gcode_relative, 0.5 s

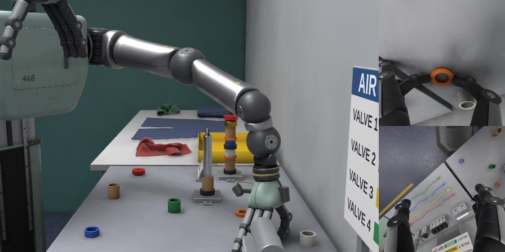R 433 -220 437, 0 0 -100, 0 100 0, 126, tips 0 -75 145, 23 74 147, 0 74 147, -23 74 147. L 726 149 3, 15 -4 -99, 17 98 -2, 38, tips 0 28 129, 23 -99 132, 0 -27 131, -23 -91 139. Base. Camera 1152 -733 445, -59 79 -18, 80 60 0

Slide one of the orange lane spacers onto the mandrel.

T2 G91 G1 X0.0 Y0.3 Z11.7 A-0.1 B-0.1 C0.2 S23.1
T2 M100 (index) 0.0 2.2 1.3
T2 M100 (ring) 0.0 7.0 3.5
